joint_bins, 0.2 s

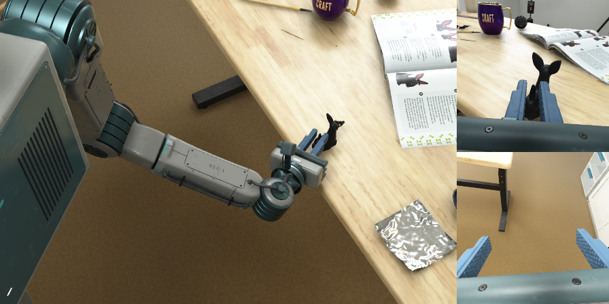R joints 1 21 104 52 -61 125, 581 -255 947, 61 51 -61, 74 -63 22, 110. L joints -10 16 77 -69 -71 -70, 393 582 804, 21 96 -17, 98 -21 0, 15. Torso joints 885. Camera 581 -387 2126, -22 54 -81, 95 31 -5

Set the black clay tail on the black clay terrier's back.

128 128 128 128 128 128 255 125 125 134 126 125 125 35 128
